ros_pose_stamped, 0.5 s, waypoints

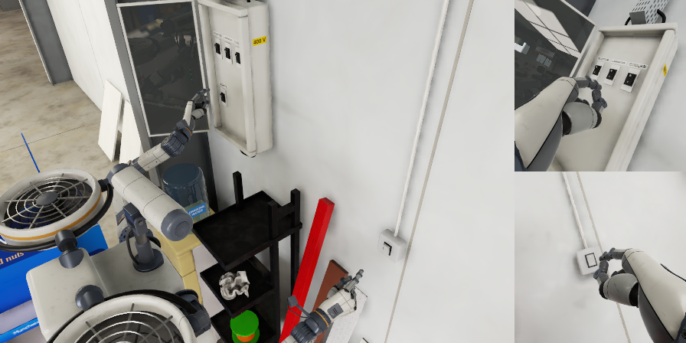R 554 -258 1388, 86 48 -18, 47 -60 64, 0, tips 33 78 95, 28 110 121, 5 40 64, -10 38 59, -22 38 55. L 491 382 1780, 99 -7 -8, -10 -81 -57, 0, tips 33 -78 94, 29 -109 121, 6 -40 64, -10 -38 59, -22 -37 55. Camera -107 -783 2412, 45 68 -58, 81 -58 -5
right_pose: {position: {x: 0.5536, y: -0.2582, z: 1.3875}, orientation: {x: 0.629, y: 0.440, z: 0.638, w: 0.062}}
right_gripper: {position: 0.0000}
right_thumb: {thumb_x: 0.0330, thumb_y: 0.0781, thumb_z: 0.0946}
right_index: {index_x: 0.0284, index_y: 0.1100, index_z: 0.1211}
right_middle: {middle_x: 0.0055, middle_y: 0.0402, middle_z: 0.0640}
right_ring: {ring_x: -0.0100, ring_y: 0.0377, ring_z: 0.0589}
right_little: {little_x: -0.0222, little_y: 0.0378, little_z: 0.0548}
left_pose: {position: {x: 0.4910, y: 0.3816, z: 1.7799}, orientation: {x: -0.692, y: 0.245, z: -0.655, w: 0.181}}
left_gripper: {position: 0.0000}
left_thumb: {thumb_x: 0.0327, thumb_y: -0.0778, thumb_z: 0.0943}
left_index: {index_x: 0.0290, index_y: -0.1094, index_z: 0.1212}
left_middle: {middle_x: 0.0057, middle_y: -0.0404, middle_z: 0.0638}
left_ring: {ring_x: -0.0099, ring_y: -0.0379, ring_z: 0.0590}
left_little: {little_x: -0.0221, little_y: -0.0374, little_z: 0.0548}

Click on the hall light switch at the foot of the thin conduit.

right_pose: {position: {x: 0.5485, y: -0.2593, z: 1.3870}, orientation: {x: 0.628, y: 0.441, z: 0.639, w: 0.061}}
right_thumb: {thumb_x: 0.0329, thumb_y: 0.0789, thumb_z: 0.0946}
right_index: {index_x: 0.0284, index_y: 0.1107, index_z: 0.1209}
right_middle: {middle_x: 0.0055, middle_y: 0.0402, middle_z: 0.0639}
right_ring: {ring_x: -0.0100, ring_y: 0.0378, ring_z: 0.0590}
right_little: {little_x: -0.0221, little_y: 0.0379, little_z: 0.0549}
left_thumb: {thumb_x: 0.0328, thumb_y: -0.0784, thumb_z: 0.0947}
left_index: {index_x: 0.0287, index_y: -0.1097, index_z: 0.1211}
left_middle: {middle_x: 0.0057, middle_y: -0.0404, middle_z: 0.0637}
left_ring: {ring_x: -0.0100, ring_y: -0.0379, ring_z: 0.0589}
left_little: {little_x: -0.0217, little_y: -0.0373, little_z: 0.0550}
